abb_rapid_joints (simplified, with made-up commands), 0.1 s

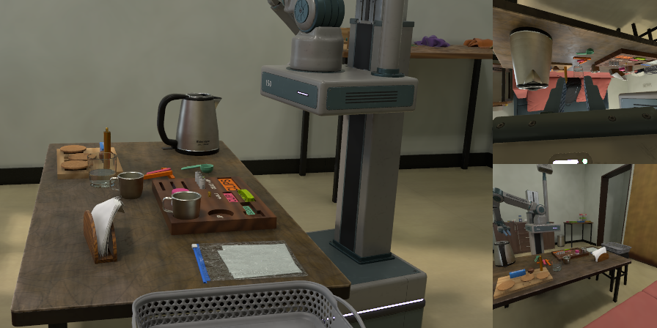R joints 85 71 -49 110 64 98 -16, -16 -332 214, 78 25 -57, -31 95 -1, 26. Torso joints 439. Base. Camera 985 1555 512, -41 -88 -26, -91 41 4
MoveAbsJ [84.8,70.6,-48.5,109.7,63.8,98.5,-16.0], v10, fine, tool0;
g_MoveTo 25.9;
Set_torso [439.0];
Set_base [0.0,0.0,0.0];

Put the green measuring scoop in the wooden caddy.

MoveAbsJ [83.3,70.3,-48.7,109.7,62.5,97.6,-16.9], v60, fine, tool0;
Set_base [-0.1,0.0,0.0];
